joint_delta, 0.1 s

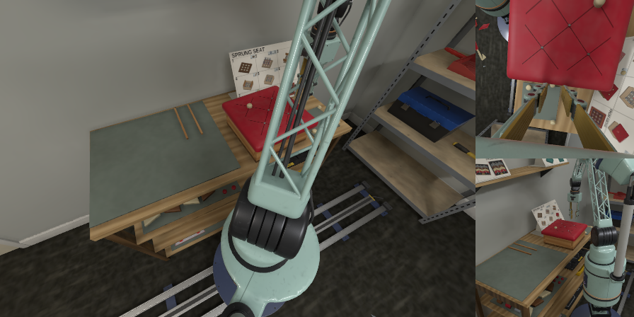R joints 79 26 114 1 40 -141, 155 -643 184, 1 2 -100, 87 -49 0, 40. Torso joints 108. Base. Head -58 54. Camera 19 148 687, 31 -50 -81, -85 -53 0

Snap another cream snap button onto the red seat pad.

R511528507490457493500 B500500500
